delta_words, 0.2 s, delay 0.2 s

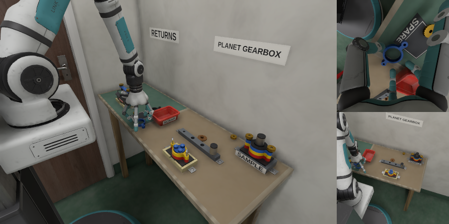R -155 477 767, 0 100 0, 94 0 33, 68, tips 0 -42 144, 113 -37 129, 25 34 144, -25 34 144, -112 -37 129. Base. Camera 511, -1 50 86, 100 2 0

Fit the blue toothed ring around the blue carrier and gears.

R down 22 near 1 tipaway 0 close 4t500503496i500500500m498497496r502498496l500500500 B500500500
